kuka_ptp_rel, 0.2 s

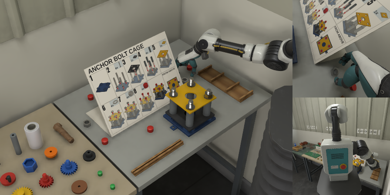R joints 19 34 65 46 -54 -24, 507 -486 49, 0 0 -100, 100 9 0, 49, tips 15 15 124, 24 78 125, 7 79 125, -10 40 66, -22 39 60. Torso joints 456. Base. Camera 268 1021 1237, 21 -72 -66, -97 -26 -2

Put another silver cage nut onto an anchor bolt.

PTP_REL {A1 0.33, A2 -0.51, A3 -1.48, A4 -0.20, A5 0.97, A6 -0.42}
GRIP(48.8)
